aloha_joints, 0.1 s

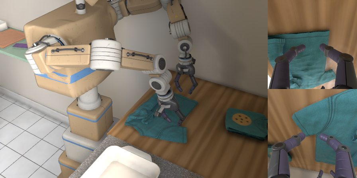R joints 111 8 -125 87 -44 9 6, 488 -88 963, 24 20 -95, -95 26 -19, 32, tips 0 -24 146, 0 24 146. L joints 111 10 -124 86 -57 15 -25, 470 145 965, 14 -5 -99, 97 -20 14, 32, tips 0 25 146, 0 -24 147. Torso joints 541. Base. Camera 679 -906 1720, -34 74 -58, 91 42 0
[1.940, 0.180, -2.156, 1.493, -0.987, 0.266, -0.438, 0.26, 0.000, 0.025, 0.146, 0.000, -0.024, 0.147, 1.931, 0.148, -2.186, 1.525, -0.775, 0.153, 0.108, 0.25, 0.000, -0.024, 0.146, 0.000, 0.024, 0.146, 0.541, 0.000, 0.000, 0.000]

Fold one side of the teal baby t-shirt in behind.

[1.915, 0.190, -2.144, 1.422, -0.980, 0.315, -0.424, 0.26, 0.000, 0.025, 0.146, 0.000, -0.025, 0.146, 1.869, 0.253, -2.179, 1.470, -0.670, 0.205, 0.064, 0.25, 0.000, -0.025, 0.146, 0.000, 0.025, 0.146, 0.541, 0.000, 0.000, 0.000]
